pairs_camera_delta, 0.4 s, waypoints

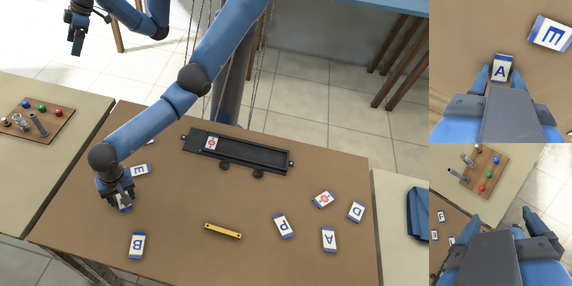R -505 -350 1015, -44 73 52, -44 -68 59, 94. L -287 170 879, -6 60 80, 90 -31 30, 50. Base. Camera 843, 6 -60 -80

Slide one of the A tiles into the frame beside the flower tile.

L: position x=-1 y=+7 z=+8 rotation rx=-0.1 ry=+0.0 rz=+0.0 grip=-24 | base forward=+0 left=+0 turn_left=+0.0
